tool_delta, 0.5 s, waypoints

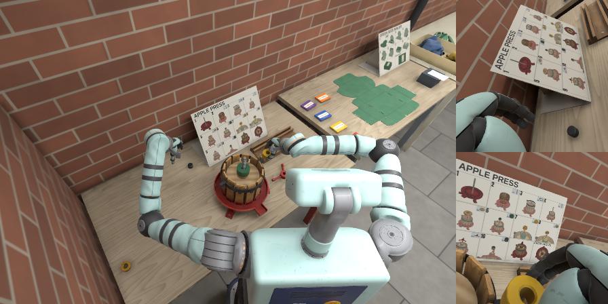R 198 835 704, -34 94 0, 0 0 100, 39, tips 13 13 104, 18 65 106, 3 65 105. L -195 850 700, 0 100 0, -27 0 -96, 71, tips 13 3 105, 18 -81 105, 3 -81 105. Base. Camera 1092, 2 76 65, 100 -3 0

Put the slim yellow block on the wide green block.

R614456483513501465485t501513498i499493499m500494499 L500500500500500500501t500500500i501500500m500500500 B500500500
